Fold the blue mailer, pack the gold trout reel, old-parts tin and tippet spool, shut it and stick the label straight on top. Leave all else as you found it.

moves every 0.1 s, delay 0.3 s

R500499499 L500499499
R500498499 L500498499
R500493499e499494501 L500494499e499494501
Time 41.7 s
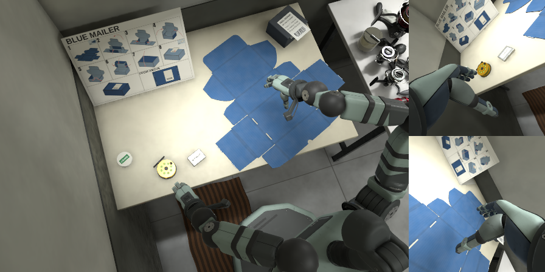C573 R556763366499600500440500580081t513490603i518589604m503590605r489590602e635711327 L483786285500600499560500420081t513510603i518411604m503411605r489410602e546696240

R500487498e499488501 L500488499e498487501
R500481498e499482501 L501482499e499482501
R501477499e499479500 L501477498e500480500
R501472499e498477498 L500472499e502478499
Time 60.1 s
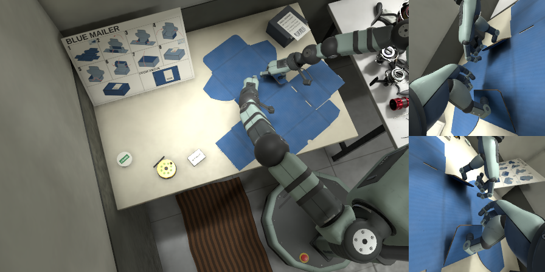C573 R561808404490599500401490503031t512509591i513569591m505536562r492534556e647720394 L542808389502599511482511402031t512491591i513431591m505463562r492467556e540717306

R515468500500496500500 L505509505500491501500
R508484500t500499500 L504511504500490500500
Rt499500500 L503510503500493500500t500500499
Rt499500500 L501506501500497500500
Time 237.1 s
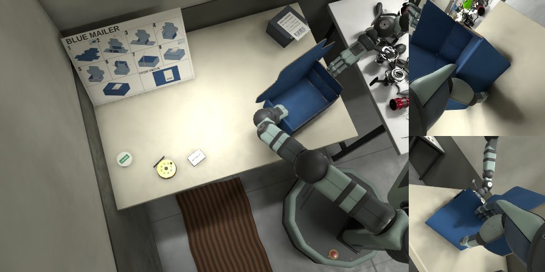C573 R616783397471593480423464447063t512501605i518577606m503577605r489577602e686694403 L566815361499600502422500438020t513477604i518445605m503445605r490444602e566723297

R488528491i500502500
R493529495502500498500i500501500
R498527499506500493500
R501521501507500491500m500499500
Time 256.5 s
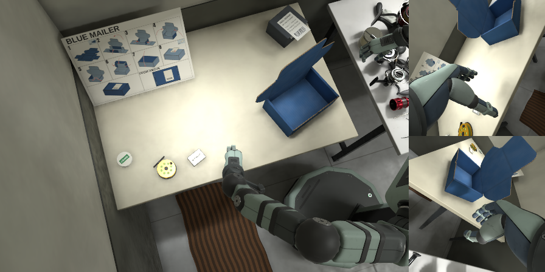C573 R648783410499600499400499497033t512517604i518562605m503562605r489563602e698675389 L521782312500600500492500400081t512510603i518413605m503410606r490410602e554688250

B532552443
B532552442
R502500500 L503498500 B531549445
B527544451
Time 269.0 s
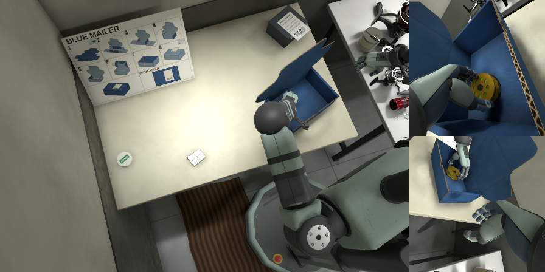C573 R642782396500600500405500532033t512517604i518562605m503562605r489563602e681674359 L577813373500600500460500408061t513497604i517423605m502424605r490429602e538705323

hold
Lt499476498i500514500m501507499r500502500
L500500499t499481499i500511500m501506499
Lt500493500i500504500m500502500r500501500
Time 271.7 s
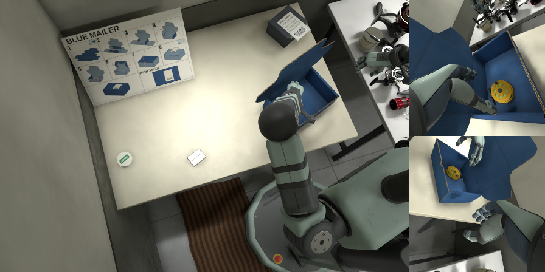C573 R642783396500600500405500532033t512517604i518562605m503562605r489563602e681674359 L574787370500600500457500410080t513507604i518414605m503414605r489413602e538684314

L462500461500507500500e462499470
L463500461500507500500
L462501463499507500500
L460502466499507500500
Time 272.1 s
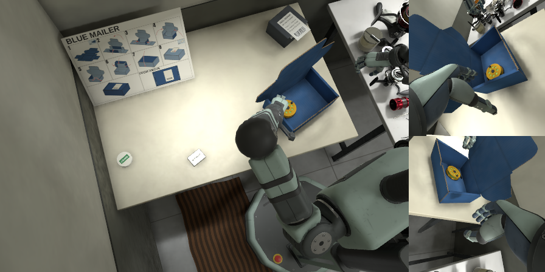C573 R641783397500600500405500531033t512517604i518562605m503562605r489563602e681674359 L558786355499600501449500414079t513506604i518414605m503414605r489413602e525679304

L458503470499507500500
L455504475500507500500
L453505479500507500500
L450507484500507500500
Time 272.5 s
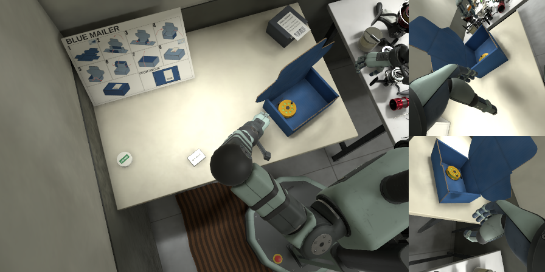C573 R642782397500600500405500532033t512517604i518562605m503562605r489563602e681674359 L542787340500600500440500420079t513506604i518414605m503414605r489413602e510679289

L449508487500507500500
L449509488499507500500
L449509488499507501500
L449509488500507501500
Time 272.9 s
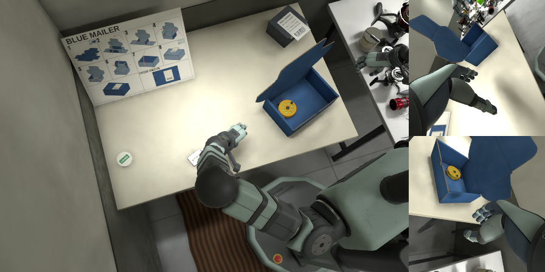C573 R642782396500600500405500532033t512517604i518562605m503562605r489563602e681675360 L521789332500600501432501427079t513507604i518414605m503414605r489413602e502682278

L452509489500506500500
L460514491500505500500
L470521492500504500500
L483529495
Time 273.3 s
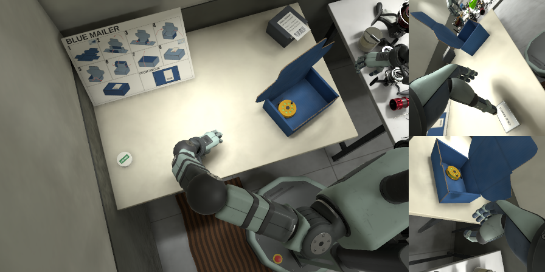C573 R642782397500600500405500532033t512517604i518562605m503562605r489563602e681675360 L499793328500600500424500435079t513506604i518414605m503414605r489413602e497689275

L494532498
L499522499500500501500
hold
hold
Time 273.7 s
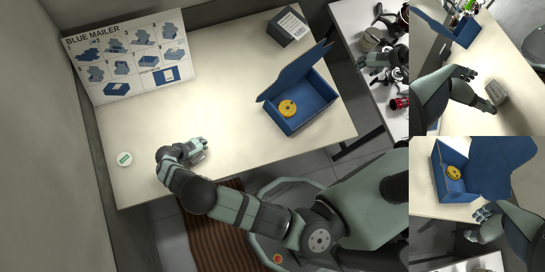C573 R641782396500600500405500532033t512517604i518562605m503562605r489563602e681674359 L488804326501600500421501438079t513507604i518414605m503414605r489413602e493700276

hold
hold
hold
L501500500
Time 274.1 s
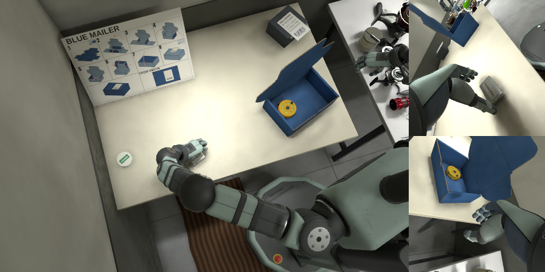C573 R641782396500600500405500531033t512517604i518562605m503562605r489563602e681674359 L488807326500600500421500438079t513507604i518414605m503414605r489413602e492705277

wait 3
L501500500
L501502500
L502505500
L502505500
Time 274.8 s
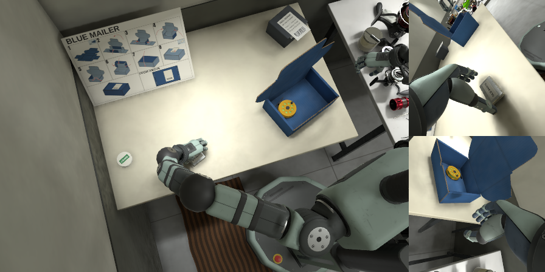C573 R641782396500600500405500532033t512517604i518562605m503562605r489563602e681674359 L488808326500600500421500438079t513507604i518414605m503414605r489413602e492705278

L502505500
L501505499
L501505499
L501504499
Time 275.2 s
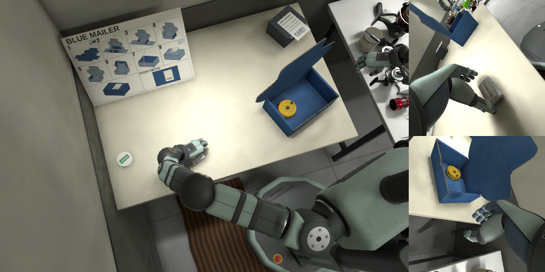C573 R641782396500600500405500532033t512517604i518562605m503562605r489563602e681674359 L488809326500600500421500438079t513507604i518414605m503414605r489413602e492706278

L501504499
L500505499
L500505499
L500505499
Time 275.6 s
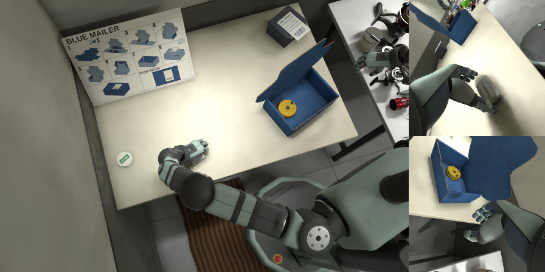C573 R641782396500600500405500532033t512517604i518562605m503562605r489563602e681674359 L488812326500600500421500438079t513507604i518414605m503414605r489413602e492708279

L501505499
L501504499
L500504499
L500505499
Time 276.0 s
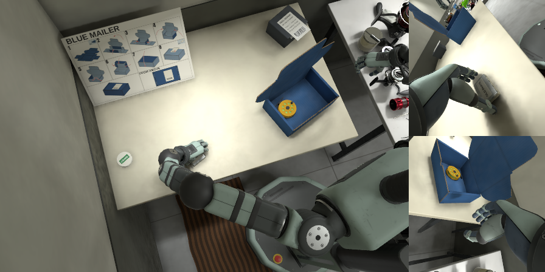C573 R641782396500600500405500532033t512517604i518562605m503562605r489563602e681674359 L488814326500600500421500438079t513507604i518414605m503414605r489413602e492710279

hold
L500499499
hold
hold
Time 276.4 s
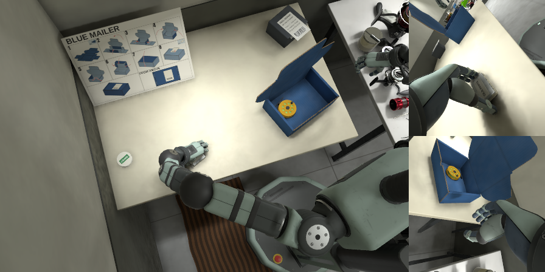C573 R641782396500600500405500532033t512517604i518562605m503562605r489563602e681674359 L488816326500600501421500438079t513507604i518414605m504415605r489413602e492712280

hold
hold
hold
Lt500498500i500502500m500503500r500504500
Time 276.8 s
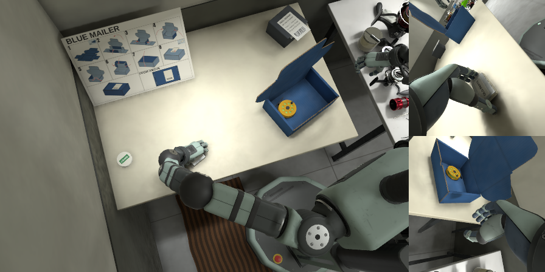C573 R641782397500600500405500532033t512517604i518562605m503562605r489563602e681675360 L488816326500600500421500438079t513507604i518414605m503415605r489413602e492712280

Lt500494500i500505500m500506500r500507500
Lt500491500i500508500m500510500r500510500
Lt500490500i500509500m500511500r500511500
L501500499t500490500i500510500m500512500r500511500
Lt500491500i500510500m500505500r500506500
Lt500499500i500499500m500501500r500501500
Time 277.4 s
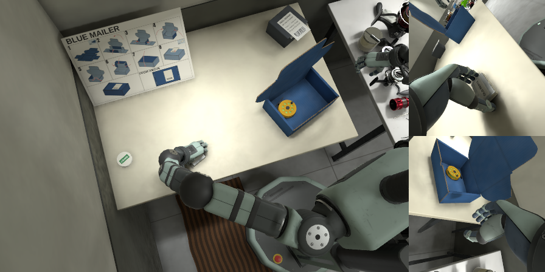C573 R641782396500600500405500532033t512517604i518562605m503562605r489563602e681674359 L488816326500600500421500438068t513501605i518420606m503420605r489420602e492712280

Lt500490500i500502500m500502500r500501500
Lt500481499i500507500m500504500r500502500
Lt500477498i499511500m500506500
Lr501503500
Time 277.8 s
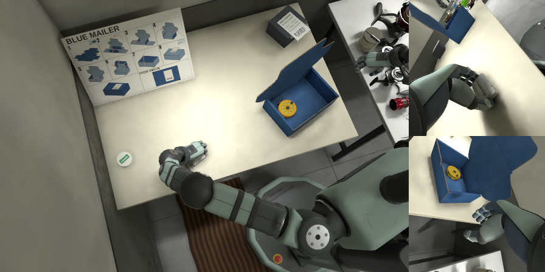C573 R641782396500600500405500532033t512517604i518562605m503562605r489563602e681674359 L488816326500600500421500438057t513497605i518426606m503427605r489428602e492712280

Lt500478497i500512499m500508499
Li500512499
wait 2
L500485499
L502469499
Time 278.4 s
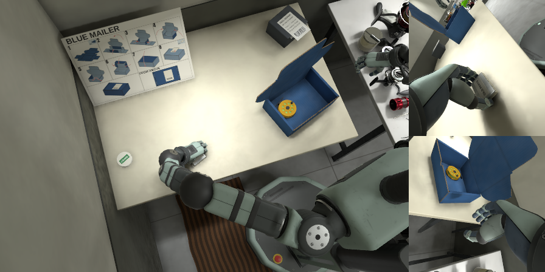C573 R641782396500600500405500532033t512517604i518562605m503562605r489563602e681674360 L488816326500600500421500438055t513494605i518427605m503427605r489428602e492712280

L508457503
L516454506
L526461510
L534470514
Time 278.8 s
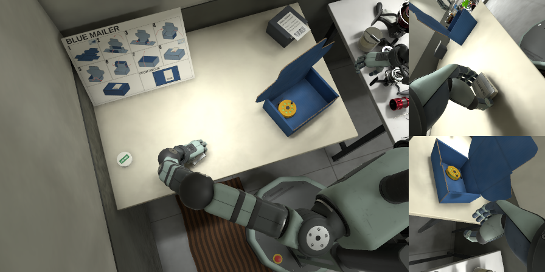C573 R641782397500600500405500532033t512517604i518562605m503562605r489563602e681674359 L488810326500600500421500438055t513494605i518427605m503427605r489428602e492706279

L540475517
L544476519
L546477519500501499500
L547476518e516482509
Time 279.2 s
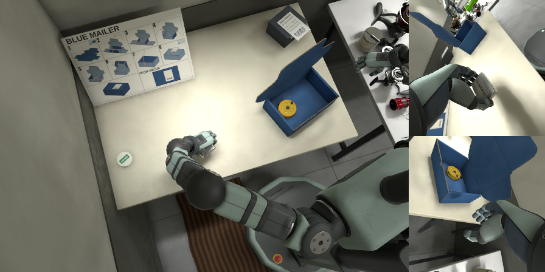C573 R642782396500600500405500532033t512517604i518562605m503562605r489563602e681674359 L499793330500600500421500438055t513494605i518427605m503427605r489428602e497691278

L546476518500501500500e517483508
L546477519
L546479519
L546482519
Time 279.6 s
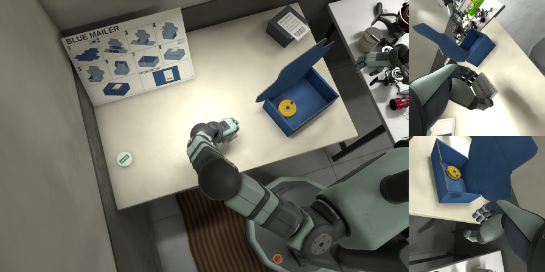C573 R642782397500600500405500532033t512517604i518562605m503562605r489563602e681674360 L518784339500600500421500439055t513494605i518427605m503427605r489428602e505681282

L547488519
L547495519501501499500
L548502519
L548507520500501500500
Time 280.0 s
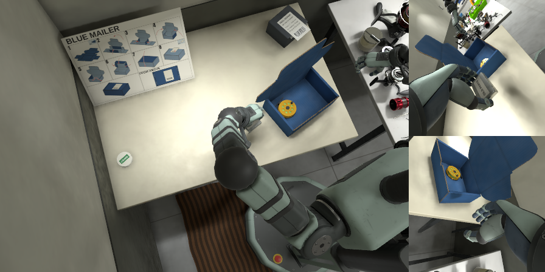C573 R642782397500600500405500532033t512517604i518562605m503562605r489563602e681674359 L538775347500600500421499439055t513494605i518427605m503427605r489428602e514674287

L548509520
L549510520
L549510520
L549511519
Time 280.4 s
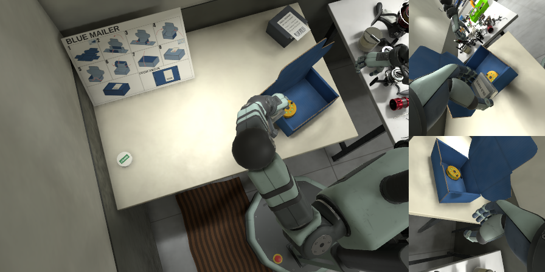C573 R642782397500600500405500532033t512517604i518562605m503562605r489563602e681675359 L559775356500600500420500440055t513494605i518427605m503427605r489428602e524674298

L547511519t499478497m501507499
L545512518501501500500
L535518514
L523523508e509527518
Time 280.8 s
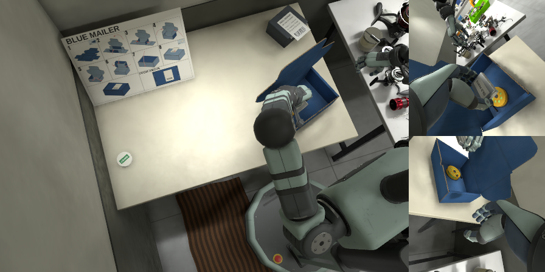C573 R642783397500600500405500532033t512517604i518562605m503562605r489563602e681674359 L580780365500600499420499440055t513494605i518427605m503427605r489428602e536679310

L511516503
L502505500
hold
hold
